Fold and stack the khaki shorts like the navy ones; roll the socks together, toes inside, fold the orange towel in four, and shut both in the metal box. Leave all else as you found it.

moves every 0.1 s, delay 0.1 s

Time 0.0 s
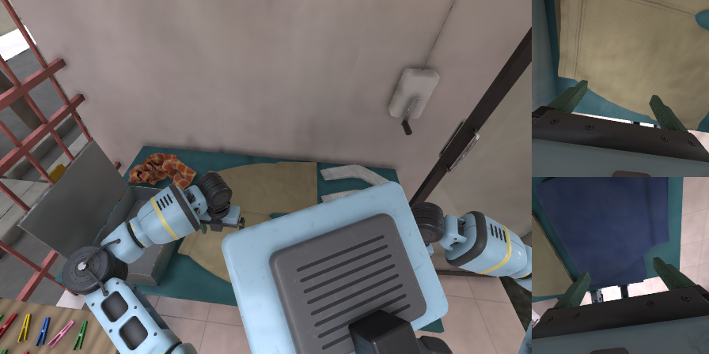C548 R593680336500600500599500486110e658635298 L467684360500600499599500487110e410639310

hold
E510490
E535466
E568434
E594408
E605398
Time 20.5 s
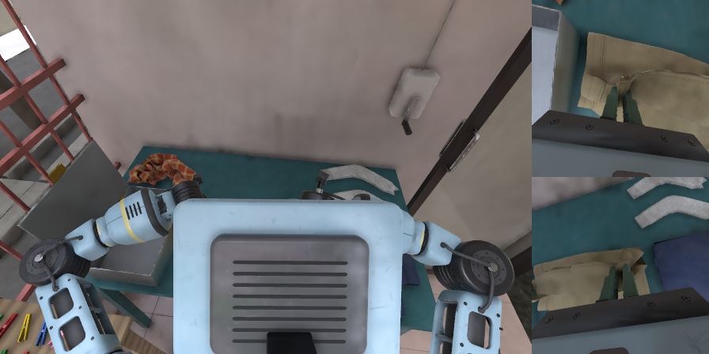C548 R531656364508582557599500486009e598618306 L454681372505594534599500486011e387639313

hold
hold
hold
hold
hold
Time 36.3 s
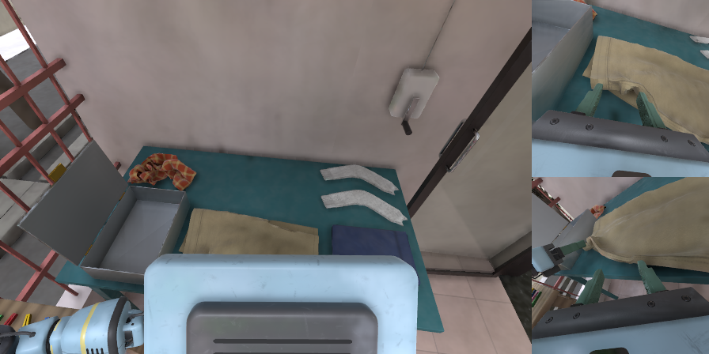C548 R493701312454538581588535533060e584717256 L447696340512550586599500487060e368655272

R486506492485490499500e509469535
R490505491485491498500e509466533
R495506489484492496500e508464530
R499505489484494494500e507463528
R503504489484496493500e507461526
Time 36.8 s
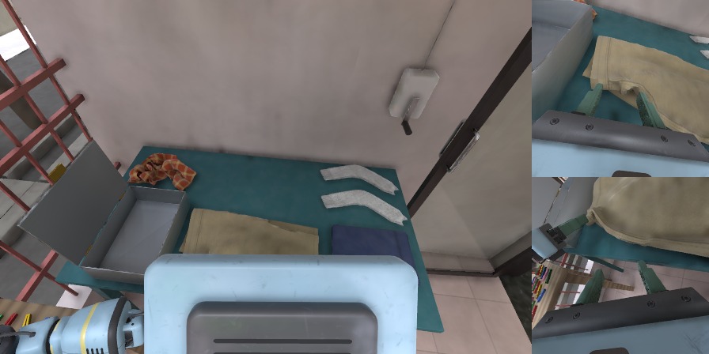C548 R487704308444559558583543536060e589700274 L447696340512550586599500487060e368655272

R507504489484498493500e507461523
R511502490484499492500e507460520
R513500490485500492500e506460517
R515498489485502492500e505461514
R517497489486504491500e504461512
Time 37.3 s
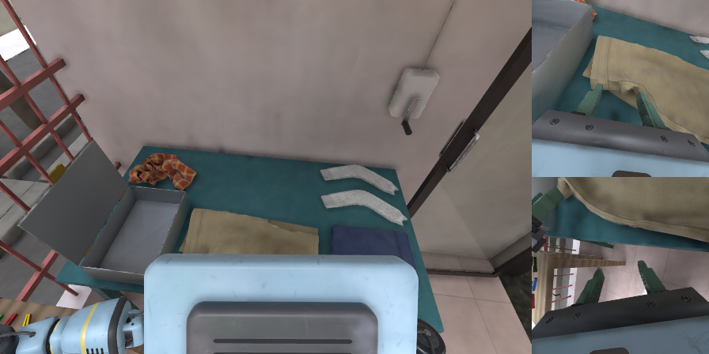C548 R491705302452580537588540526060e592679286 L447696340512550586599500487060e368655272

R518495490487504491500e503461510
R518493491487505491500e503461508
R517492491488506492500e502465505
R516491491489506492500e502468503
R516491491490506493500e502471501
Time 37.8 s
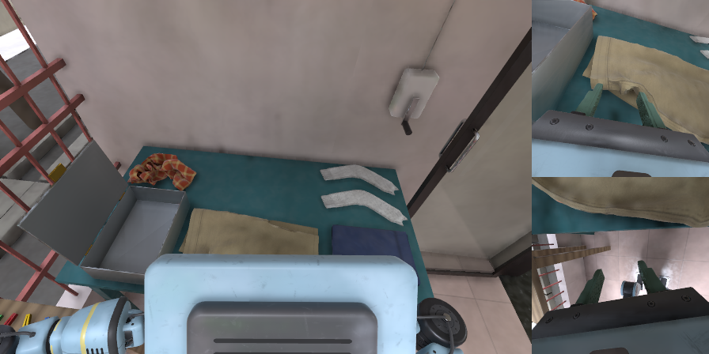C548 R501702297469593519595530509060e594658291 L447696340512550586599500487060e368655272

R514490492491506494500e502473500
R512490492492506494500e501475500
R511491493494505495500e500479499
R509492494495505496500e501483499
R508493495495504496500e501485499 Le500497501
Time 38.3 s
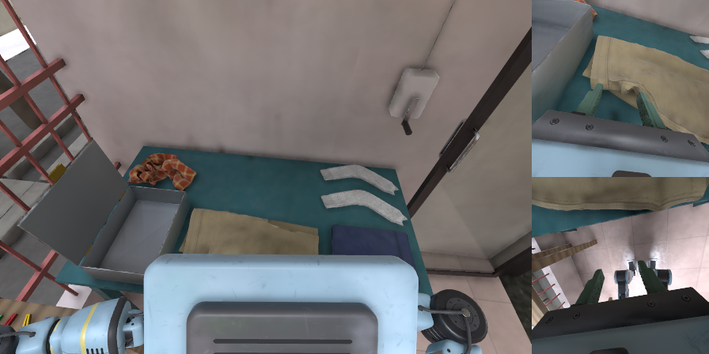C548 R508697293481598507598519494060e595644291 L447696340512550586599500487060e368655272

R506494496496503497500e499489499
R504495497498502498500e499492499
R503498498499502499500e500495499
Re501496499
hold
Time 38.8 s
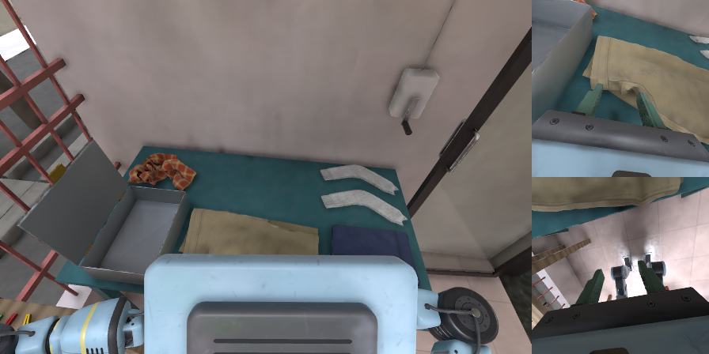C548 R511694291486599502598514487060e596638290 L447696340512550586599500487060e368654273

hold
R499500500 L504496503496500501500
R498500500 L508491507492500502497
R497500501 L510486511490500502500
R497500501 L511484512490500502500
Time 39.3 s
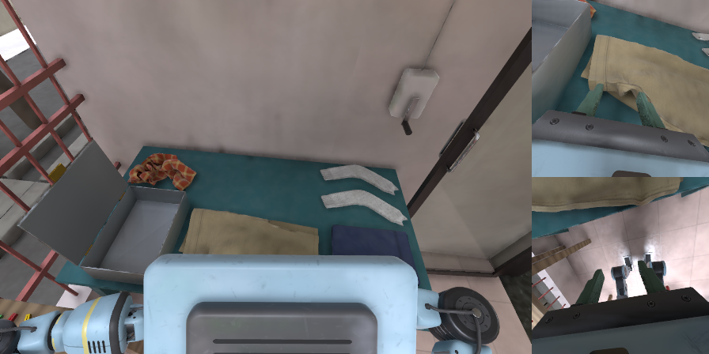C548 R511694291486599502598514487060e595638290 L449694341511555583599500487057e370652276

R497500500 L512483512489500502500
R497500500499500500497 L513484511487500502500
R497500500499500500497 L514486509486500502500
R497500500 L516490506486500502497
R496500501 L519496500486499503500
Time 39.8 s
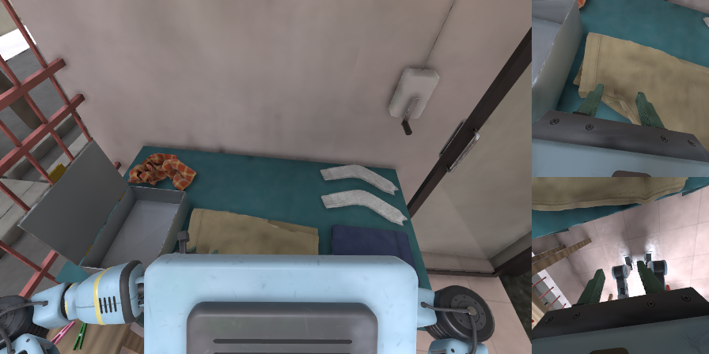C548 R509694291486599501598514487057e594638291 L456685347509573568599500487057e378645286

R496500501 L522501495486499504500e527488524
R497500500 L527504493486499504500e532487525
R497500500 L531506492486499505500
R496500501 L536508490486499505500
R496500501 L540509489486499505500
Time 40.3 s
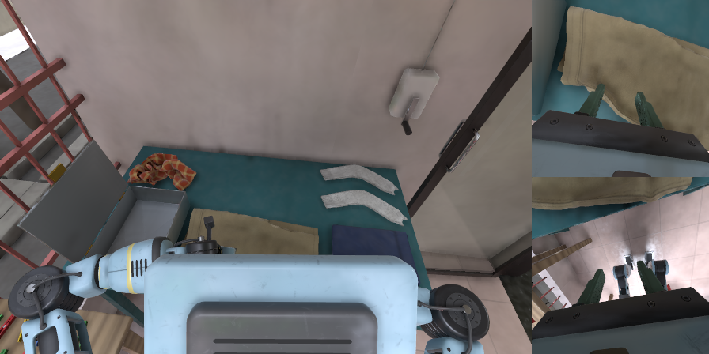C548 R507694291486599501598514487057e592638292 L469686345502589546599504488054e394639300

R497500500 L541509489487499505500
R497500500 L542509489487499505500e550498519
R497500501 L540508490487499504500e547498514
R496500501 L538508490488499504500
R496500500 L536508490489499504500
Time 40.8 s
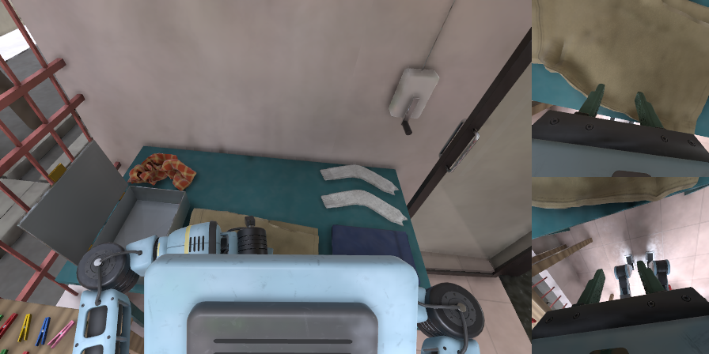C548 R506694292486599501598514486057e590638292 L492690340493597522599510488054e420638312

R497501500500499500497 L533507492490499504500
R498500500 L529505493491500503500
R498500500 L524504493492500502500
L514502496495500501500
L504501499
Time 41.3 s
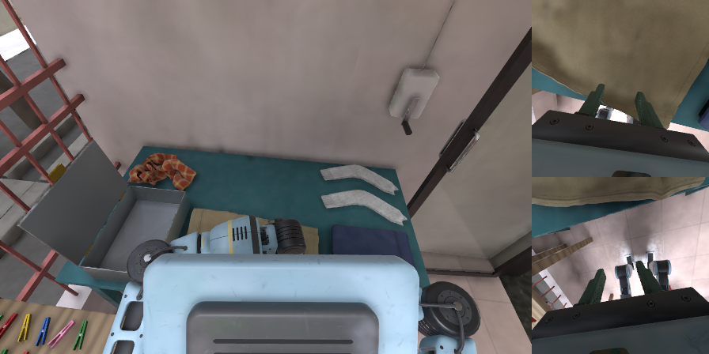C548 R504694292486599501598514487054e588638293 L509694335487599503598514487054e442641314

hold
hold
hold
hold
B502498500
B508493500
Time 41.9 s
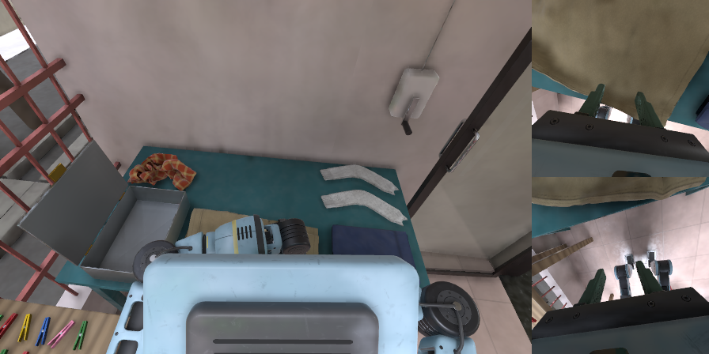C548 R504694292486599501598514487054e588638293 L510694335486599502598514486054e443641314

R501500501 B516486500
B525479500
B531474500
B535470500
B538467500
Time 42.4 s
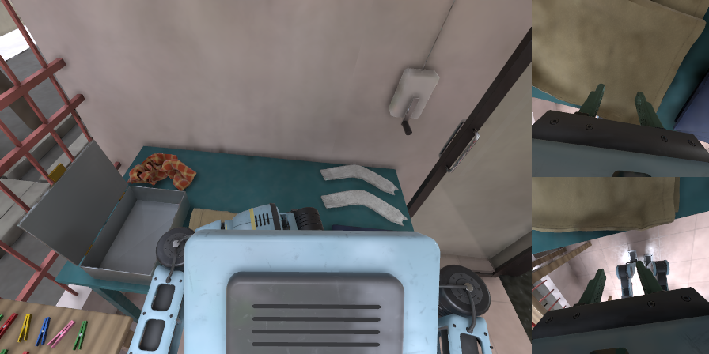C548 R516694302486599501598514487054e598638302 L521694345486599502598514486054e453641323

B538467500
B537469500
B532472500
B526477500
B520483500
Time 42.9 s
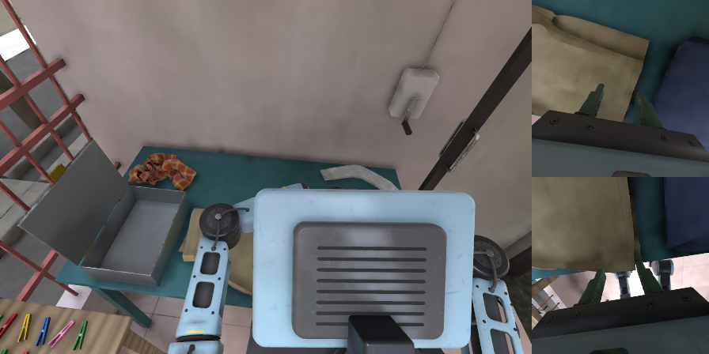C548 R535694319486599501598514487054e618638319 L541694362486599502598514486054e473641340

B512490500
hold
hold
R499503499 L498503499 B500500500
R499508500500500500503 L499508500
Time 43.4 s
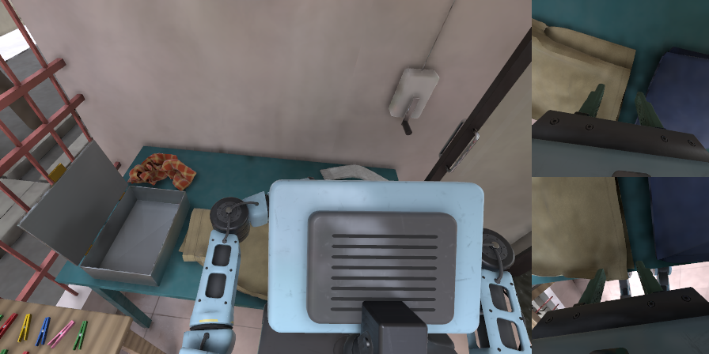C548 R539694323486599501598514487054e624638324 L545694366486599502598514486054e479641345

R499514501 L499514501
R498517500 L497516500
R497518499 L496518499
R498519500501500499500 L496520499500500499500
R499520500 L496519500
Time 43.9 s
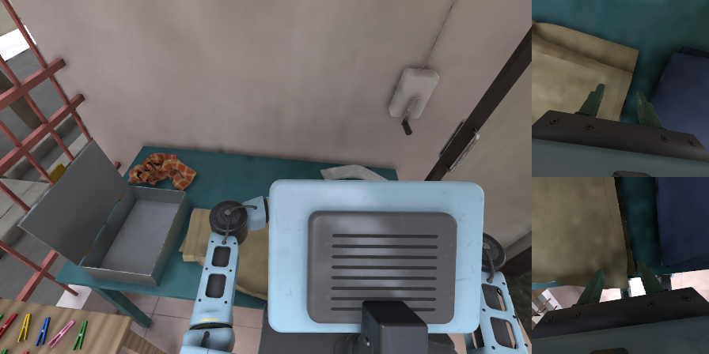C548 R539702323486599501598514487057e623642325 L544702366487599502598514486054e477645346

R498517500 L497517500
R499513500 L498514499
R499510500 L498510499
hold
hold
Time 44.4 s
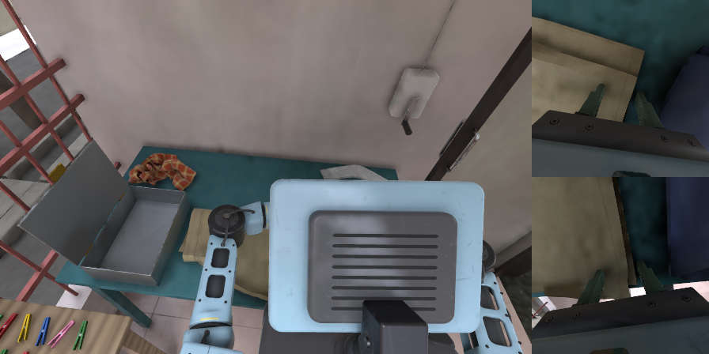C548 R538710323487599502598513488057e622647325 L543710366487599502598513487054e476650346

R500503500500501500496 L500502500500500500496
R498502500 L499502500
R497501500500500501491 L497501501500500501494
R495501500 L496501501
R496501500500500501493 L495500501500500501492
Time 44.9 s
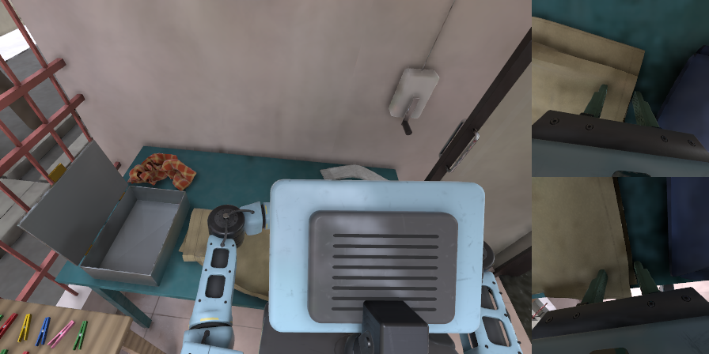C548 R538710323488599502598513487048e621647326 L542710366487599502598513487045e475650346

R496501500 L496500501
R497500500500500501500 L497500501
hold
R499500500
hold
R500500500500500500503 L500500500500500500503
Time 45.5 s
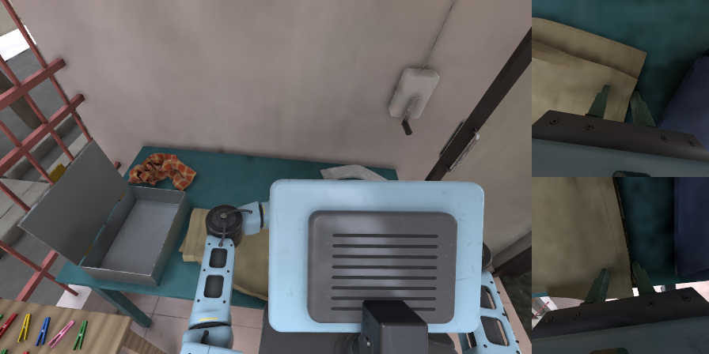C548 R536710323487599502598513487041e620647326 L541710366487599502598514487037e474650346

R500500500500500500507 L500500500500500500509
R499500501 L498500500
R497500501500500500506e497497501 L496500500500500500507e497496500
R496500501e497497501 L495499501
R496500500e497499501 L496499501
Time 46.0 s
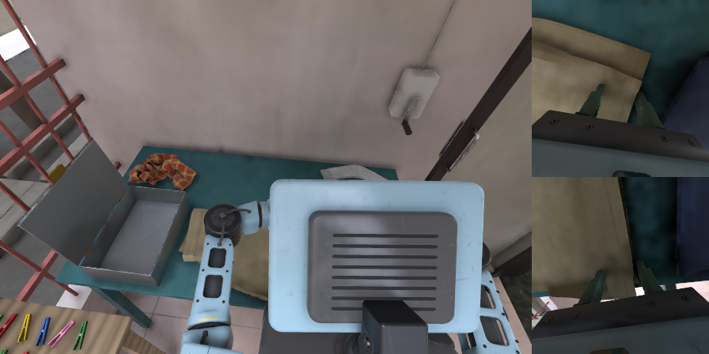C548 R535710323487599502598513487054e619647326 L540710366487599502598513487053e473650346

R497500500500500500500e496499501 L497500501500500499500
R498501500500500498500 L499501500500500498500
R499502501500500496500 L500502500500500497500
R500502500499500496500 L500502500499500496500
R500502500499500497500 L499502500499500496500
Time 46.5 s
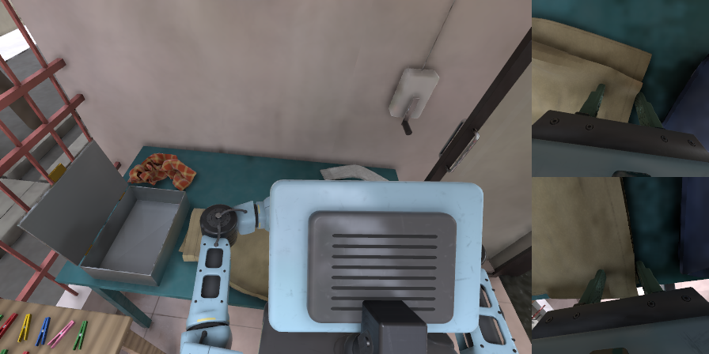C548 R535710323491600502599509487054e616646327 L539710366490600502599510487053e470650346

R500502500500500497500 L500502500499500496500
R500502500500500498500
hold
hold
R498502501500500500490 L498501500500500500490
R497502501500500500490 L496501501500500500490
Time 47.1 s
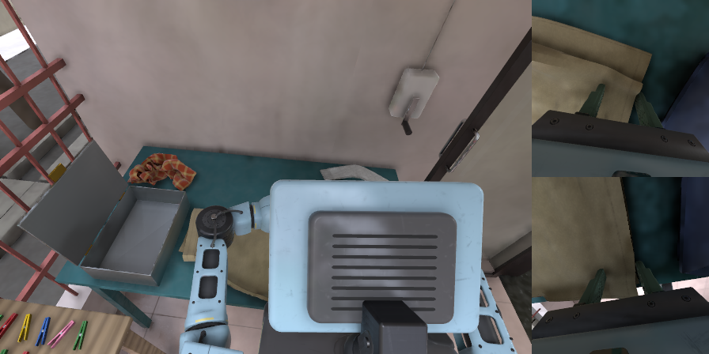C548 R535710323494600501599506487054e614645327 L539710366495600501599505486054e468651346

R496502501500500500490 L496502501500499501490
R496502500500500501490 L497502501500500501490
R497502500 L496501501500500501500
R497502500500500501490 L496502501500500501490
R496502500500500501490 L495502501501500502490
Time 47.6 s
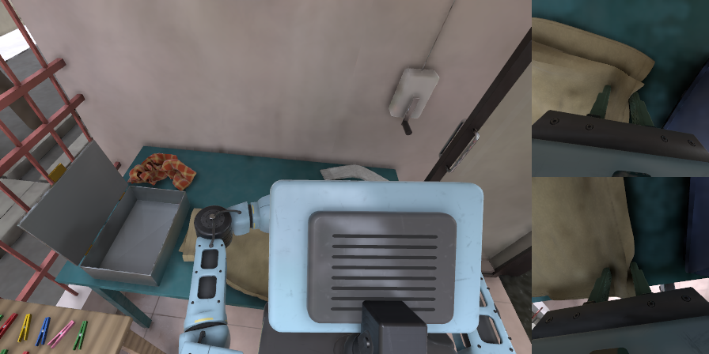C548 R533710324493600501599507487034e613646327 L537710366493600501599507487034e467651345

R496502500500500501492 L495502501501500502490
R496502500500500502500 L495502501500500503500
R497502500500500503494 L495502501500500503493
R496502501500500503500 L496502501500500503500
R497502501500500503500 L496502501501500503493
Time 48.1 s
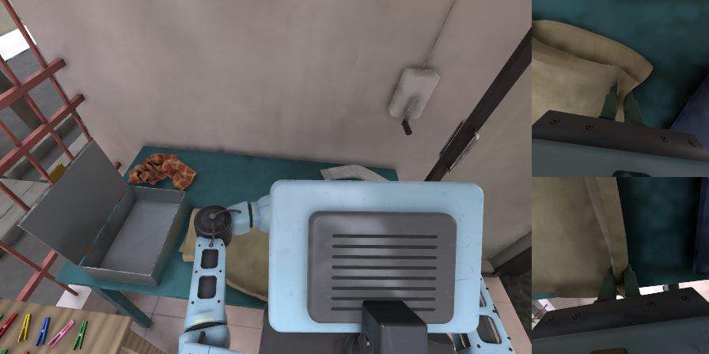C548 R531710324489599502599511487013e613647327 L535710367490599502599511487014e467650345

R498502500 L497502501501500503493
L498502500
hold
hold
R500500500 L500500500500500500500
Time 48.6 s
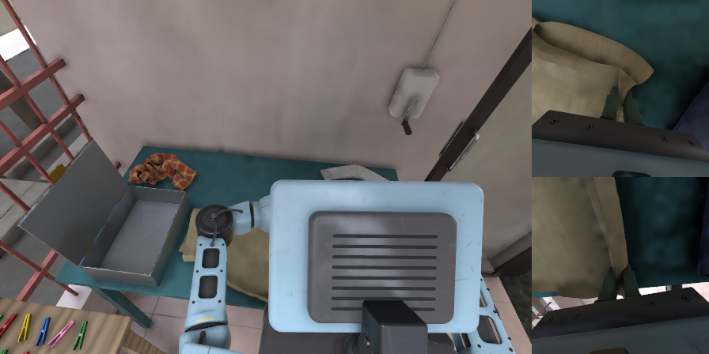C548 R530710324487599502598514487012e613647327 L534710367486599503598514487011e468650346

hold
hold
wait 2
R499501500500500500488 L499502501500500500489
R498502500 L498502501
hold
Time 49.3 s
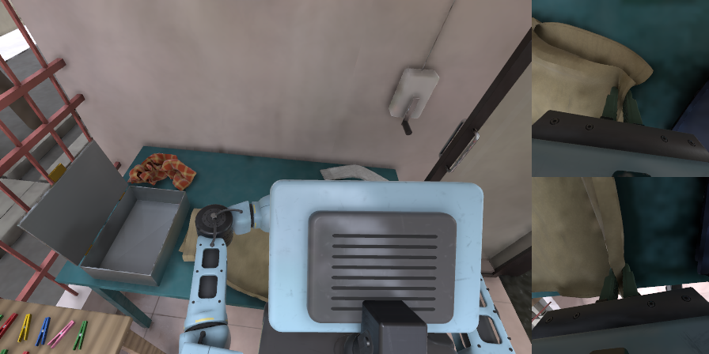C548 R530710324486599502598514487007e613647327 L534710367486599503598514487011e467650346

hold
L499502500
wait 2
R502497500500500502500 L501497500500500502500
R504492500500500504500 L503492500500500504500
R505487500501500505500 L506488500501500505500
R506485500501500505500 L507485500501500506500
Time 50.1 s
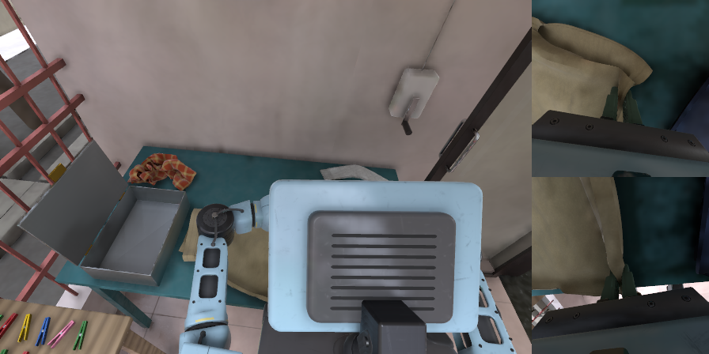C548 R530708324484599502598517487007e616647327 L534708367484599502598516487010e469649346

R507484500501500506500 L507484499501500507500
R507483500500500507500 L507483500501500507500
R508482499500500507500 L508482500501500507500e520480498
R508482499501500507500 L508483499501500507500e522476497
R508482500501500507500 L508482499501500507500e521474495
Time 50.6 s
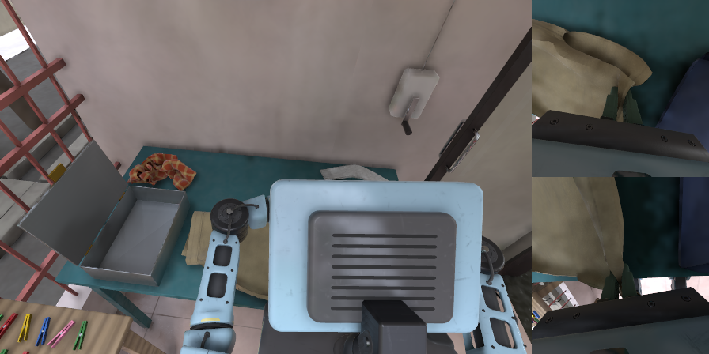C548 R534699324472596504595528487007e626646324 L538699367472596504595528487010e479642346

R507482500501500506500 L507483499501500507500e520477494
R506483500501500506500 L507483500501500506500e521476493
R506485500500500506500 L507485500501500506500
R506487499500500505500 L506487500500500505500e519485493
R505489500501500505500 L505489499500500504500e515485493
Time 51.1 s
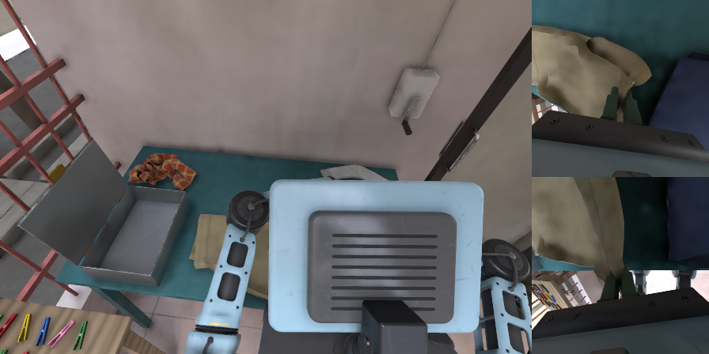C548 R538690324460592505591540488007e636645320 L542690367460592506591540488010e491630343

R503493500
L501498500501500501500
hold
hold
hold
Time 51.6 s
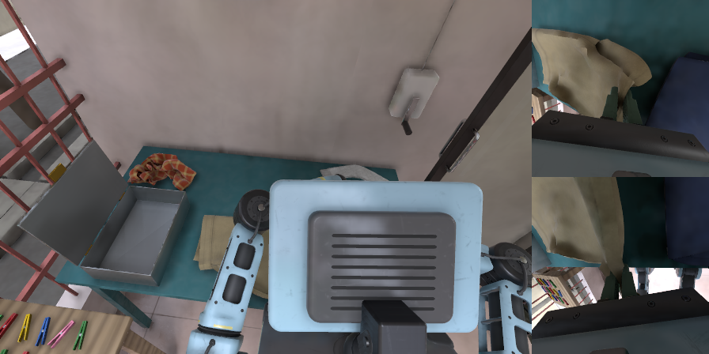C548 R539687324457590506589544488007e639645319 L544687366457590506589544488010e495626341

hold
B500498500
B500494500
B501489500
B501483500
B501478500
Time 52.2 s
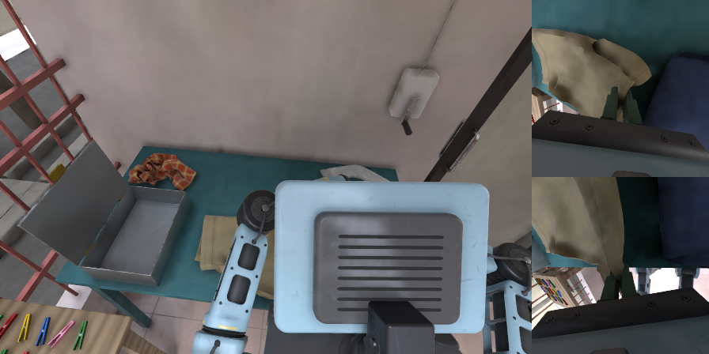C548 R542687324457590506589544488007e642645319 L547687366457590506589544488010e497626341

B501474500
L500499500 B502470500
B502468500
B502466500
B502465500
